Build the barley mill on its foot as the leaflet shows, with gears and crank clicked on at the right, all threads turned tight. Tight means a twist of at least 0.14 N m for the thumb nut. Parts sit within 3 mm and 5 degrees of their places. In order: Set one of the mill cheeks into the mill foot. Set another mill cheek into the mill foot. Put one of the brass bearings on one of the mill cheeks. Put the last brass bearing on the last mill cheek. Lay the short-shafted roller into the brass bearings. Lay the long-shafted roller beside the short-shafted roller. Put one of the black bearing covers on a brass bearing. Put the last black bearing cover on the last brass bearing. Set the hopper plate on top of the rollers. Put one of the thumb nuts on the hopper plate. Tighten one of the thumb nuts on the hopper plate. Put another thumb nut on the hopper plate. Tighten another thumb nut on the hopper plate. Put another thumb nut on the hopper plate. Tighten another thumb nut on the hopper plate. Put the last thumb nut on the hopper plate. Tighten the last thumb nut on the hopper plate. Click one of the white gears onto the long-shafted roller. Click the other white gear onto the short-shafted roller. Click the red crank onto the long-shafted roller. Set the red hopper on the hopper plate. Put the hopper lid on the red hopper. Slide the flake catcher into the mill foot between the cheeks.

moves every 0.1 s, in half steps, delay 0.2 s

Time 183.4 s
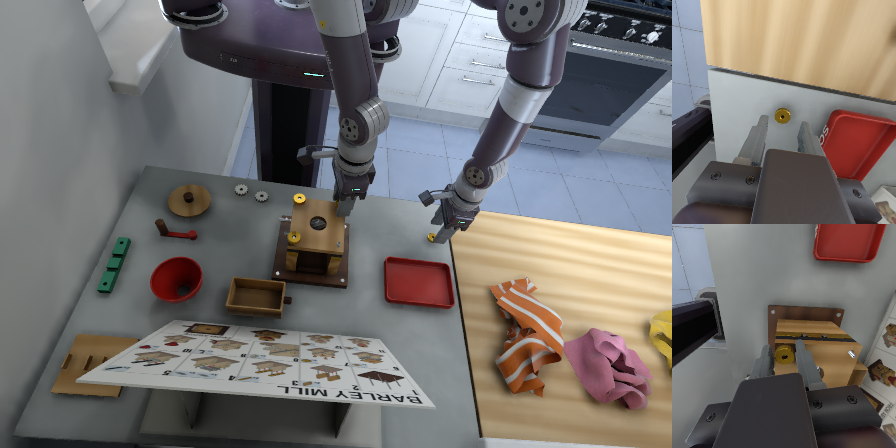C556 R525646360500600501528501404033e492535390 L591668362500600500495500400044e578544377

R499498502498392499500
R497498501498394499500
R497498501500392500500
R497498501500392500500
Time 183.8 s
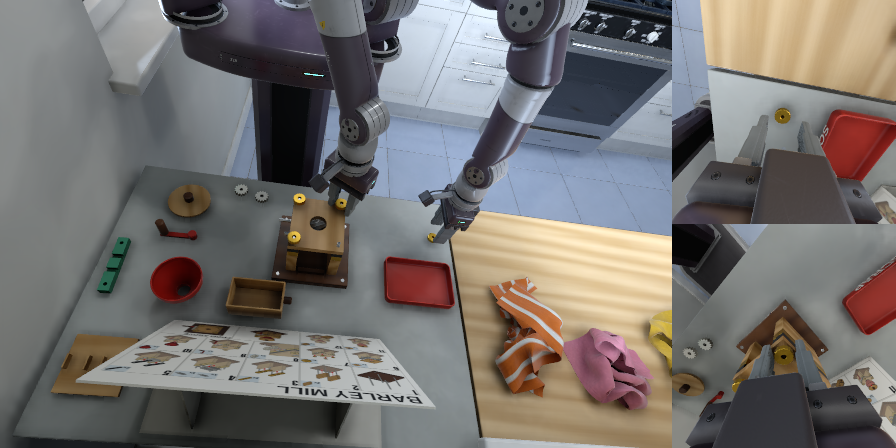C556 R525646360500600501588500452033e492536390 L591668362500600500495500400044e578544377

R499498502498398499500
R499498502498436499500
hold
R498498504500496500500
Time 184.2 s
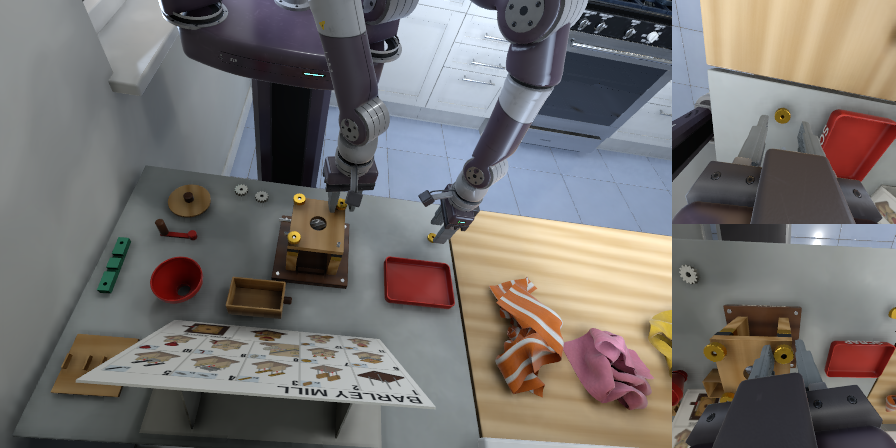C556 R525646360500600501597500524033e492536390 L591668362500600500495500400044e578544377

R498498504500500500467
hold
hold
hold
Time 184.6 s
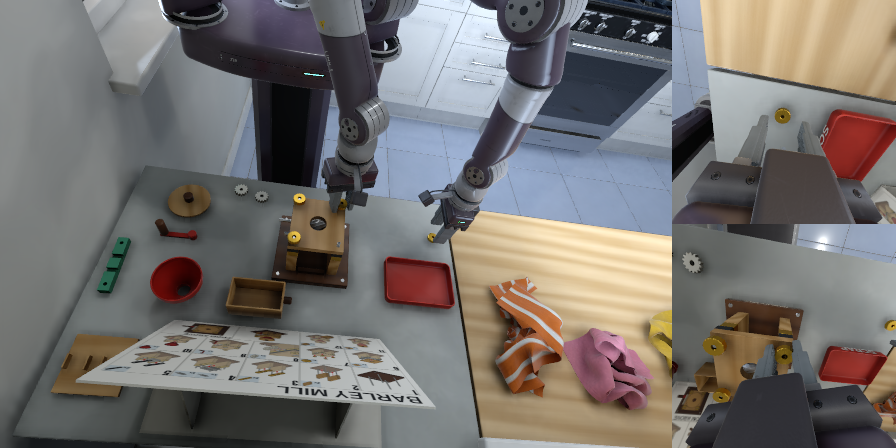C556 R525646360500600501596500528025e492535390 L590668362500600500495500400044e578544377

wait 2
R499498502500544500500
R499498502500588500500
R499498502500606500500
R499498502500608500500
